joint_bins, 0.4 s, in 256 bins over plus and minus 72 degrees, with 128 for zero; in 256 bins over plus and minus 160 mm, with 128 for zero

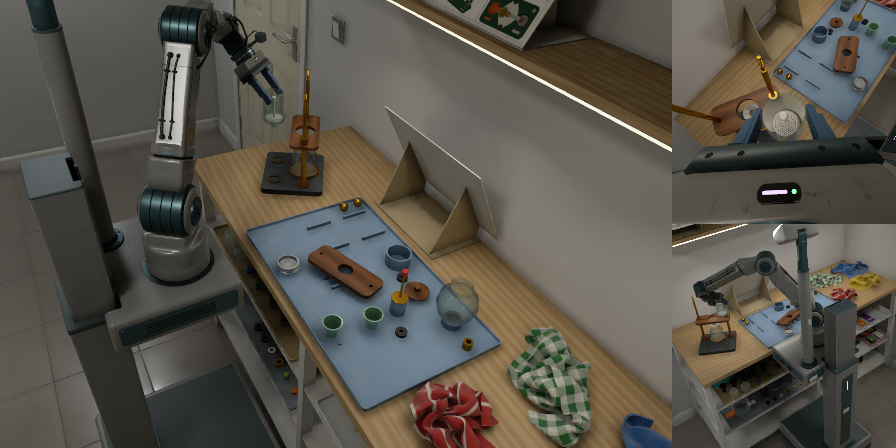R joints -53 29 3 85 -42 83 -63, 469 341 334, 43 -51 -74, -76 -65 1, 61. Torso joints 601. Base. Camera -140 -964 1024, 43 65 -63, 86 -51 7

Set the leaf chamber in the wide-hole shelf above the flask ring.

136 146 127 102 124 123 111 128 128 128 128 128
